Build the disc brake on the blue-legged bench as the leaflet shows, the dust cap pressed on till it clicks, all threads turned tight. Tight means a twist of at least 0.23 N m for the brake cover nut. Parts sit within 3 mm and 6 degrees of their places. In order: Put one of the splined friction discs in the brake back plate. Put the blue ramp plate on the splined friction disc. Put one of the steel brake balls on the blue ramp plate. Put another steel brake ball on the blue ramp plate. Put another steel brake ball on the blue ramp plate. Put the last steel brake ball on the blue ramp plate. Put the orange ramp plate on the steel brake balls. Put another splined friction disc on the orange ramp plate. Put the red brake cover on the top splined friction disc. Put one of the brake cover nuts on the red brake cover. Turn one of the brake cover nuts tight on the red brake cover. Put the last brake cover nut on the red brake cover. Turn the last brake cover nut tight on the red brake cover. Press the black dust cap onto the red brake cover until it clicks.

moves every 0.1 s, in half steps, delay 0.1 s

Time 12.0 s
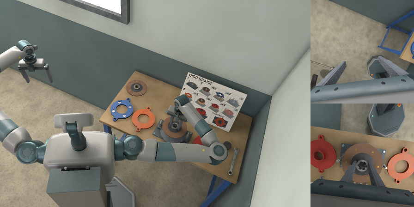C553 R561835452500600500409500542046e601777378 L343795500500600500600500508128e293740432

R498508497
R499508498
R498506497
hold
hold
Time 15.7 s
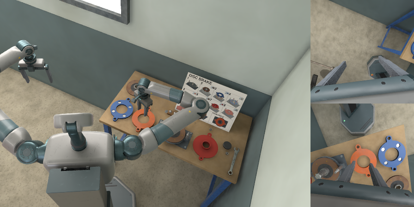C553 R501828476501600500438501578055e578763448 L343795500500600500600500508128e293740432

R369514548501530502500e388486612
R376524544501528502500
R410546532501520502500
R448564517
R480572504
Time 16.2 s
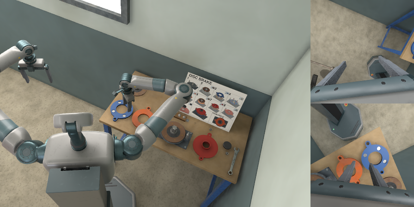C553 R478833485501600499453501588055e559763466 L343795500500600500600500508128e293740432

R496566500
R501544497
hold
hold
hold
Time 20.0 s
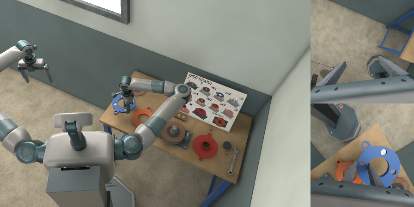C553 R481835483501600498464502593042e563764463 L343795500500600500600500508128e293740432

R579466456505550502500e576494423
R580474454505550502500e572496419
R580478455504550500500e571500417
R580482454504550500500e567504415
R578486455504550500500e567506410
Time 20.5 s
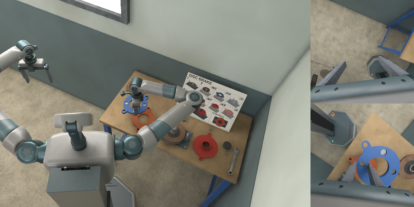C553 R499830473500600498501502600042e580763445 L343795500500600500600500508128e293740432

R578488455506550499500
R578490455506550499500
R578490455506550499500
R580490454505548497500
R580490454505548497500
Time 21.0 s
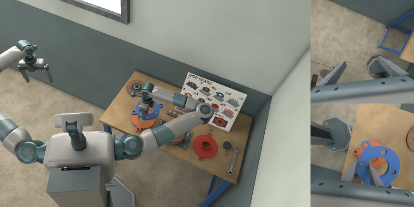C553 R514829464499600498536502593042e592766425 L343795500500600500600500508128e293740432

R579490456505550497500
R578490455505550497500
R578490455505550497500
R578490455504548495500
R580490454503548496500
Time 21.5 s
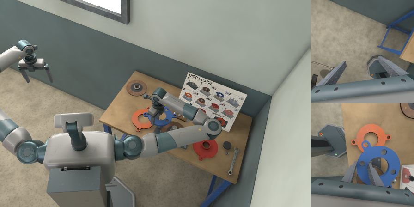C553 R529829456498600499563502578042e598770408 L343795500500600500600500508128e293740432

R580490454503550496500
R576492456503548496500
R564498462503540494500
R548504471503530494500
R529506482503518494500
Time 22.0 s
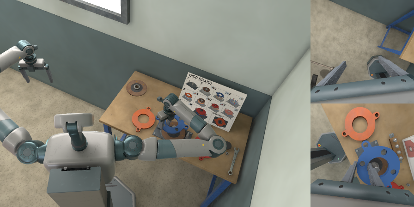C553 R544830448498600499585503552042e601776386 L343795500500600500600500508128e293740432

R513504490
hold
hold
R499492498503500494500
hold
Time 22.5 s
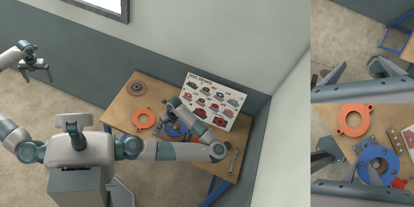C553 R548832446498600499589502546042e601777381 L343795500500600500600500508128e293740432

R499490498504500491500
hold
hold
hold
R499490498
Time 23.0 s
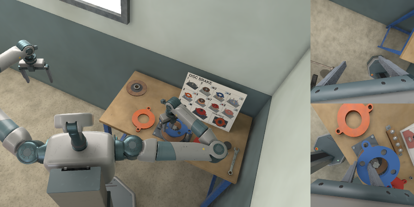C553 R548832446500600499589501546042e601777381 L343795500500600500600500508128e293740432

R499494498
R499498498
R499502498
R499504498
R499504498
R501502497
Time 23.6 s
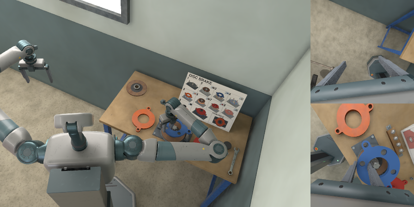C553 R548834446500600499589501546042e601777381 L343795500500600500600500508128e293740432

R501502497
R499502498
R499504498
R499504498
R499502498e501510502
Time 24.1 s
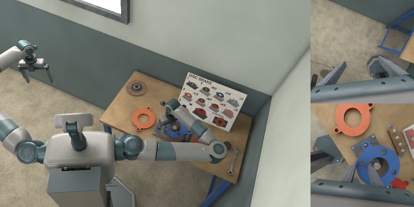C553 R548837446500600499589500546042e601777380 L343795500500600500600500508128e293740432

R499502498e503508501
R499502498
R499502498
R499504498
R499502498
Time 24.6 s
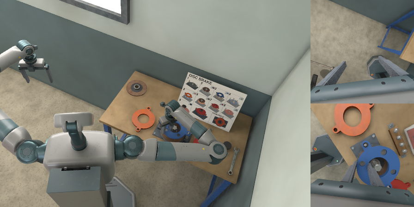C553 R548840446500600499589501546042e601778380 L343795500500600500600500508128e293739432

hold
R500498500
R500494500
hold
hold
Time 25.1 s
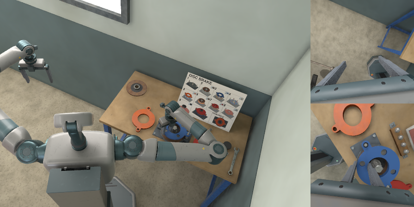C553 R548842445500600499589501546042e601778380 L343795500500600500600500508128e293739432

R500504500
R500518500
R500530500
R500532500
R500526500
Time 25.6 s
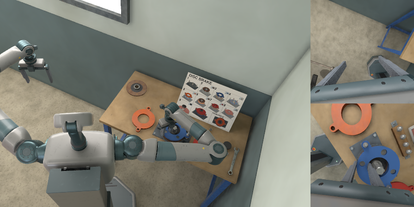C553 R547847446500600499589501545042e601778380 L343795500500600500600500508128e293739432

R501526497502500499510
R499516498502500499506
R501510497
hold
hold
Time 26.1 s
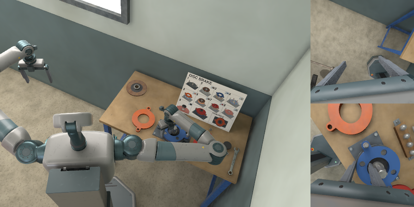C553 R547850446500600500589500545048e601778380 L343795500500600500600500508128e293739432

hold
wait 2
R500480496
R501456497
R502420503
R506400515500500500497
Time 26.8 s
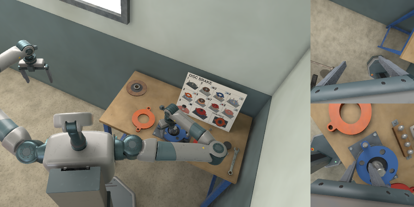C553 R548847446500600500589500545048e601778380 L343795500500600500600500508128e293739432

R517408548
R532432583
R543460611498502501500
R548478624
R550490628500504500500
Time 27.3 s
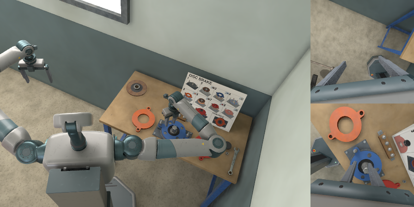C553 R553833459500600500589501545045e601775388 L343795500500600500600500508128e293739432

R551496629502504499496
R552498631
R551502625e478474592 Le502502503
R542514605503502496500
R532528578503502496500
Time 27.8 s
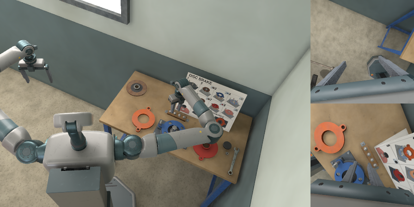C553 R564833487499600499590501543041e598770409 L343795500500600500600500508128e293739432

R520540544
R509548520
R503536505
hold
hold
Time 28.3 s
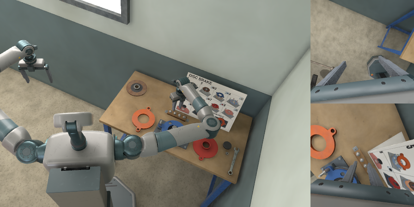C553 R567840493500600499591500542041e597770413 L343795500500600500600500508128e293739432

R499500498
hold
hold
R499516498
R500534500
R498556501
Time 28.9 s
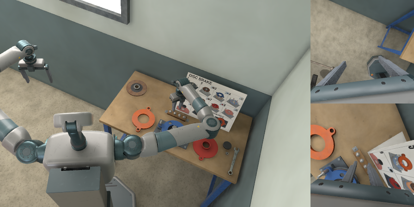C553 R567842493500600500591500542041e597770413 L343795500500600500600500508128e293739432

R498568501
R497566499
R497554499
R497536499
R499520498
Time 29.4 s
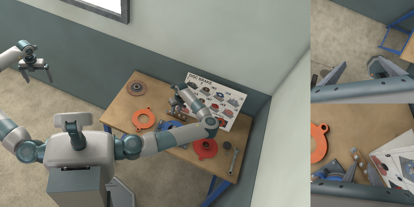C553 R567855493500600500591500542041e596772415 L343795500500600500600500508128e293739432

hold
hold
hold
R497498499500500500476
hold
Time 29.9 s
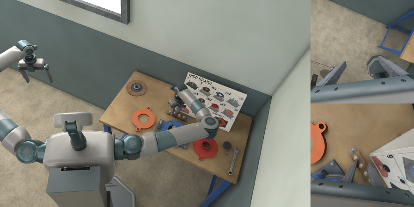C553 R567856493500600500591500542039e596773415 L343795500500600500600500508128e293739432

hold
R499496498
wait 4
R496496497
hold
hold
hold
R499474498
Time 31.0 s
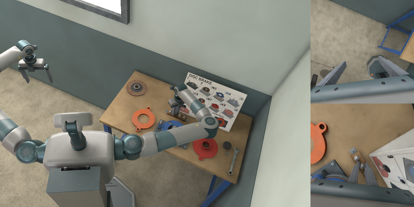C553 R566856493500600500591500542020e596773415 L343795500500600500600500508128e293739432

R497450495
R492420482
R485404460
R472416429
R459444397
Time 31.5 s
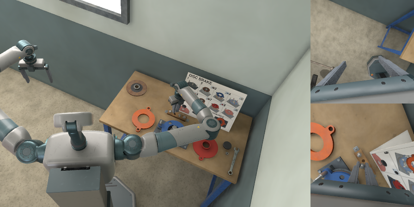C553 R564842489501600500591499542020e598771410 L343795500500600500600500508128e293739432

R451476379
R450498377
R461520405
R476534440
R486532471
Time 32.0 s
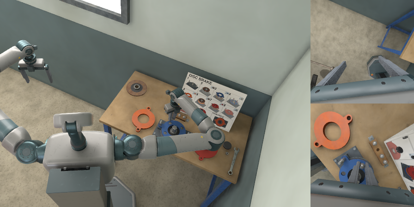C553 R556842469501600500590499543020e600774396 L343795500500600500600500508128e293739432

R496522489
hold
R498502497
hold
hold
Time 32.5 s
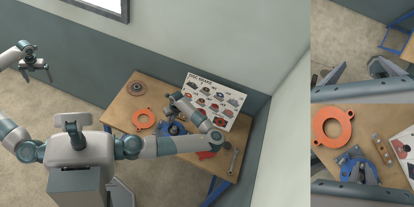C553 R556845467500600500591500542020e601774395 L343795500500600500600500508128e293739432

hold
R496504500
R494510501
R494510501
R497506499500500500514
hold
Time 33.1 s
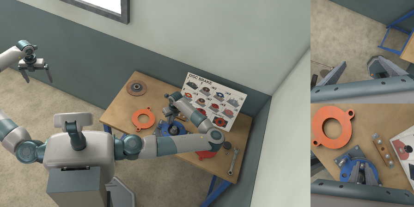C553 R555847468500600500591500542034e600774396 L343795500500600500600500508128e293739432

R499500498
hold
hold
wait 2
R499478498
R500456500
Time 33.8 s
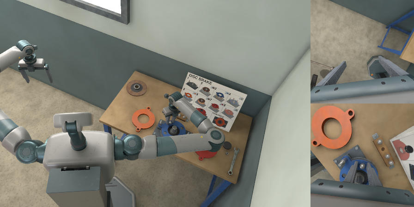C553 R555847468500600499591500542034e600774396 L343795500500600500600500508128e293739432

R509428509
R521414521500500500503
R544424546
R565448572
R581472588
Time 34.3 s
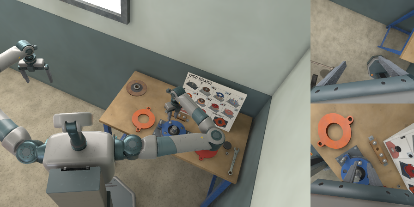C553 R559834472500600500591500542037e600772399 L343795500500600500600500508128e293739432

R584490590
R571510575e488486545 Le501500502
R552528553502500499503
R531542531
R517546514
